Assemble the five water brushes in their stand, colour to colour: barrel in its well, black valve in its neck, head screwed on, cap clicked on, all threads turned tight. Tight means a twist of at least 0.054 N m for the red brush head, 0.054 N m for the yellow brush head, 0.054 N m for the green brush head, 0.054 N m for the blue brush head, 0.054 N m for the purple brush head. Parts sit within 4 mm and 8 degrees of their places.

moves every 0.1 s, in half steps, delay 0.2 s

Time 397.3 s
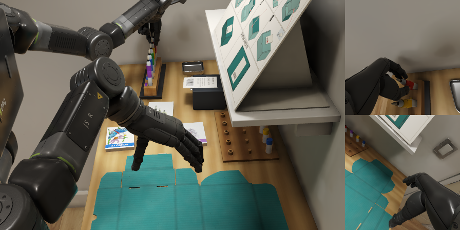C532 R494631424500600500600500509096t515488623i521606624m504606625r487607622l472604602e449593345 L478664652500600500555500416014t515468624i524439626m506439626r490460566l479461559e437629574

Lt500494498i499503499m500503499
Lt501488496i498507498m499506498r500500497l500500498
Lt501484494i498509497m499509496l501500497
hold
Lt501483494i499509497m500509496r500500497l501499498
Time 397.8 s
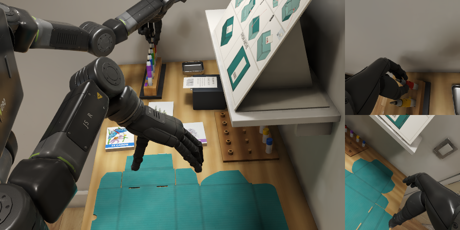C532 R494631424500600500600500509096t515488623i521606624m504606625r487607622l472604602e449593345 L478664652500600500558500418009t515466624i523442625m506441625r490460564l478461558e438627575

Ll501500498
L498498499500506500500i498509497r500500497l500500498
L498498499500532500500t501484494r500500497l500500498
L497498497500562500500
L497498497500586500500t501485495i498508497m500507497r499499497l500499498
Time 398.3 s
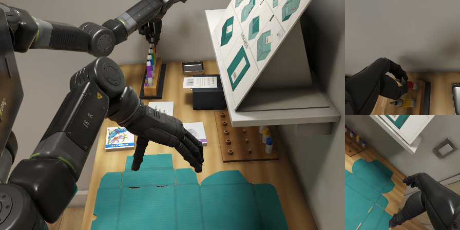C532 R494631424500600500600500509096t515488623i521606624m504606625r487607622l472604602e449593345 L478664652500600500554500416008t515466624i524443625m506442625r491460560l479460555e438628575

L498498499499600498500t501486495l500499498
L496496499499606498500i499507497
L496496499500608500500t500487496r500499499l500499498
L498496499500608500500i499507498m499506498
L498496499498606501500
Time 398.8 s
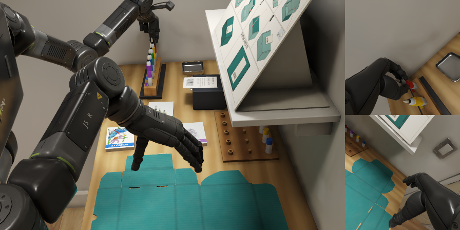C532 R494630424500600500600500509096t515488623i521606624m504606625r487607622l472604602e449593345 L478664652500600500476500403008t516466624i524442625m506442625r490459557l478459552e423643575

L498496499498606499500t500486495r500498499
L498496501499604498500t500491497i499505498m500504498r500499499
L498496501499592498500t500497499i500502499m500501499r500501500
L498496501498570499500t500501500i500499500m500499500r500501501
L498496499498526499500t500501500i500499500m500498500
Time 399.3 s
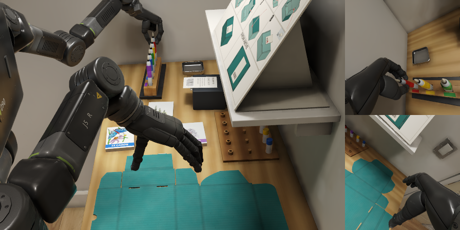C532 R494630424500600500600500509096t515488623i521606624m504606625r487607622l472604602e449593345 L478664652499600501407499463008t516466624i524442625m506442625r490457556l478458550e412638584

L499496496499482498500t500502500i500498500m500498500
L499498496500452500500t500503500i500498500m500497500
L499498496500434500500t499506500i500493500m500493500r500501502l500501501
L499498498500418500500i499494500m501494500r500501504l501502505e507546465
L501500498500408500500t499503500l500501504
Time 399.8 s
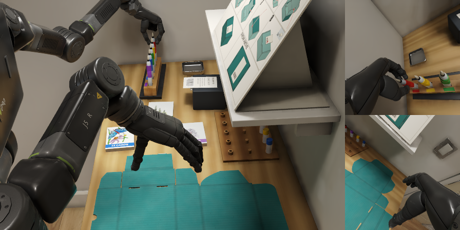C532 R494631424500600500600500509096t515488623i521606624m504606625r487607622l472604602e449593345 L477664652500600500408500462015t516469624i525439625m506439625r490458557l478458551e411635586

L501498498500402500500r500501506l501502504
L501496498501400502500l500501504
L501496498501402502500r500500504l501501504
L501498498501402502500r500500502
L501498498501400502500
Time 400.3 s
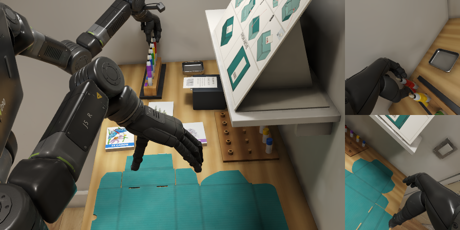C532 R494630424500600500600500509096t515488623i521606624m504606625r487607622l472604602e449593345 L478664652500600499467500406025t515473624i524434625m506434625r490460564l479461557e417644578

L502496499501402502500t500498500i500503500m500503500r500500501l500500501
L501494498501414502500t500496500i500505500m500504500
L499496498502430501500i500505500m500504500
L499496498502458501500t500496500i500505500m500504500
L498496499t500497500i500504500m500504500
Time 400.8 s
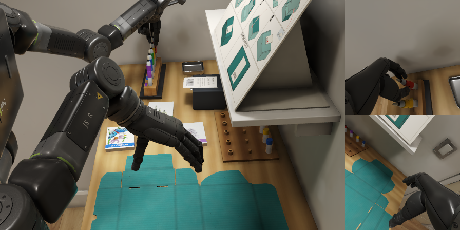C532 R494631424500600500600500509096t515488623i521606624m504606625r487607622l472604602e449593345 L478664652500600500552500414018t515470624i524438625m506437625r490460566l479461559e437630574

Lt500497500
Lt500497500m500502500
Lt500496499i500502499
L499498498499518498500t501489497i499506498m499505498r500500497l500499498
L499498498499548498500t502483494i498509497m499508496l501500497
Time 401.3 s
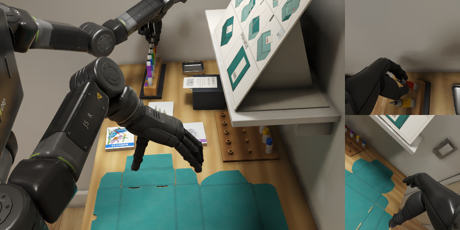C532 R494631424500600500600500509096t515488623i521606624m504606625r487607622l472604602e449593345 L478664652499600500557501418012t515468624i524441626m507440625r490460566l479461559e438628575

L498498499498576501500t502483494i498509497m499508496r500500497l501499497
L495496497500594500500t501483494i498510496m500508496r500500497l501499497
L496496499500602500500m500508497r500500497
L496496499500606500500r500500497l500500498
L498496499500606500500i498510497r500500497l500500498
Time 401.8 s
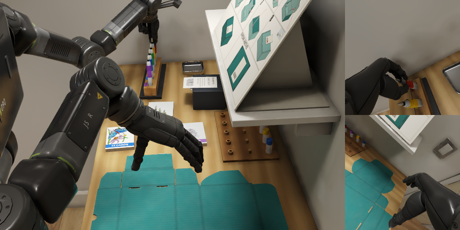C532 R494631424500600500600500509096t515488623i521606624m504606625r487607622l472604602e449593345 L478664652500600500504500400008t516465624i524442625m506442624r490460562l479460555e428639574

L498498499499606498500
L498498499499606498500t501484495i498509497m500507497r500499497l500499498
L498498499498606499500t500486495m500506497
L498496501498598499500t500493498i499504499m500503499r500500499
L498496501499586498500t500500499i501500500m499500500r500501501l500501501
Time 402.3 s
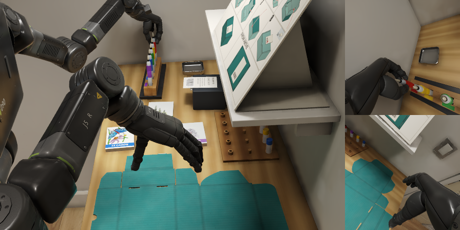C532 R494630424500600500600500509096t515488623i521606624m504606625r487607622l472604602e449593345 L478664652499600500415499447008t515466624i523442625m506442625r491459557l479459552e412639583

L498496499499548498500t500501500i500499500m500499500
L499498496499502498500t500501500i500498500m500498500r500500501
L499498496500464500500t500502500i499498500m500498500
L499498496500442500500t500503500i500497500m500497500
L499498498500426500500t500505500i500493500m500494500r500500503l500500502
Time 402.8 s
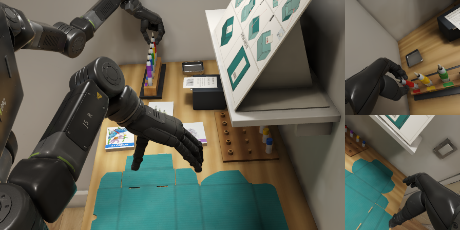C532 R494631424500600500600500509096t515488623i521606624m504606625r487607622l472604602e449593345 L478664652500600500404500472013t515468624i524440626m506440625r491460559l478460553e412634587

L501500498498412501500r500500504l501502503
L501498498500404500500m501496500r500501503l501501505
L501496498500400500500r499500502
L501496498501400502500r499500502l500499503
L501496498501402502500l500500501
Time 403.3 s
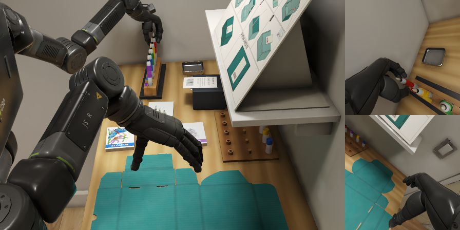C532 R494630424500600500600500509096t515488623i521606624m504606625r487607622l472604602e449593345 L478664652500600500443500418024t515473624i524433626m506434625r491460562l479462557e413642580

L501498498501400502500r500500502l500500501
L501498498501400502500t500501500i500502499r500500502l500500501
L501496498501408502500t500496500i500506499m500505500
L501494498501420502500
L499496498501446502500i500504500m500505500
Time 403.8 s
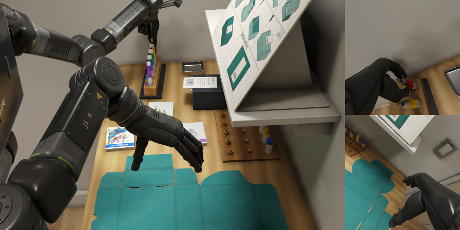C532 R494631424500600500600500509096t515488623i521606624m504606625r487607622l472604602e449593345 L478664652500600500528500404024t515473624i524434625m507433625r490460565l479461559e428638575

L498496499500476500500t500497500i500503500m500505500
L498496499500494500500t500497500i500503500
hold
Lt500501500i500499500
L497498497500508500500t500494498i499502499m500504498r500500499l500500499
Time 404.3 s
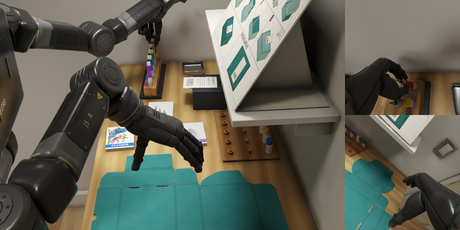C532 R494631424500600500600500509096t515488623i521606624m504606625r487607622l472604602e449593345 L478664652499600500557500418013t516468624i524440625m507441625r490460566l479461560e438627575

L498498499500532500500t501486496i499506498m499507497r500500497l501500497
L498498499500562500500t501485495i499507498
L498498499499586498500r500500497l501499497
L497498497499598498500t501486496i499508498m500507497r500500497l501499497
L496496499500604500500t500489497i499507498
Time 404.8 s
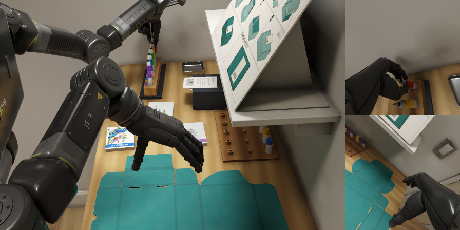C532 R494631424500600500600500509096t515488623i521606624m504606625r487607622l472604602e449593345 L478664652499600500530500405009t516466623i524441625m506442625r490460563l479461557e433634575

L496496499500606500500t500487496i498508497r500500497l500500498
L498498499500608500500t500484495i498508497m500508497r500499497l500500498
L498498499499606498500l500500498
L498498499499606498500t500484494r500499498l500499498
L498498501499602498500t500489496i499506498m500506497
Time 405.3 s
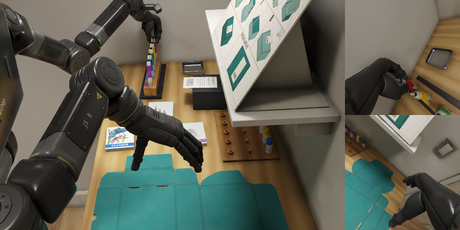C532 R494630424500600500600500509096t515488623i521606624m504606625r487607622l472604602e449593345 L478664652499600500441499420008t516466624i524441625m506443625r490460559l479460553e415643579

L498498501500592500500t500497499i500502499m500502499r500500501l500500501
L498498499498570501500t500501500i500499500m500499500
L499496496498526499500t500501500m500498500
L499496498499482498500t500502500i499498500m500498500
L499498498500452500500t500502500i500498500m500497500
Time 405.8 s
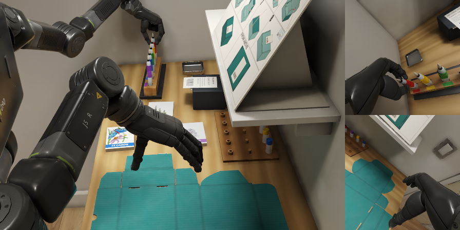C532 R494630424500600500600500509096t515488623i521606624m504606625r487607622l472604602e449593345 L478664653499600500401500483011t517467624i524440625m506442625r490459559l478460553e412632588

L499498496500434500500t499505500i500495500m500492500r500500501l500500501
L499498496500418500500m500493500r500500503l500500502e505546465
L501498498500408500500r500500504
L501498498500402500500i500498500r500500504l500500502
L501498498501400502500r500499503
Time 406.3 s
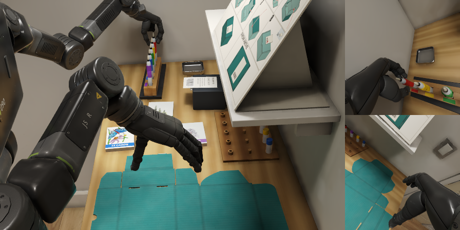C532 R494630424500600500600500509096t515488623i521606624m504606625r487607622l472604602e449593345 L477664652500600500424500435023t516472624i524435625m507434625r490459561l478460555e410640583

L501496498501400502500r500500502l500500502
L501496498501400502500r500500502
L501496498501400502500l500500502
L501496498501404502500t500498500i500503500m500503500l501501502
L502496499501412502500t500496500i500504500m500505500r500500501l501501502
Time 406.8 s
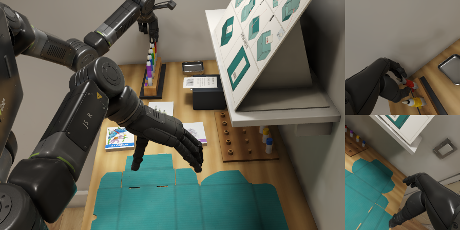C532 R494631424500600500600500509096t515488623i521606624m504606625r487607622l472604602e449593345 L478664652500600499511499401025t515473624i524433625m507433625r490459565l478460558e426640575

L501496498501430502500i500504500
L499496498502460501500t499497500i500504500m500505500
Lt499497500i500504500m500504500
Li500504500
Lt500497500m500502500
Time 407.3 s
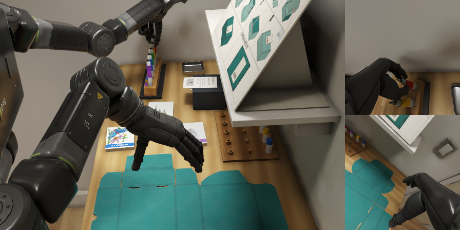C532 R494631424500600500600500509096t515488623i521606624m504606625r487607622l472604602e449593345 L478664652499600501558501418015t515469624i524438625m507439625r490459566l479461560e438628575

Lm500502499
L498496499500502500500t501490497i499504498m499505497r500500498l500500498
L498496499498522501500t502484494i498507497m499508496r500500497
L498498499498546499500t502483494i498508497l501500497
L497498497499566498500t502484494i498509497m500508497r500500497
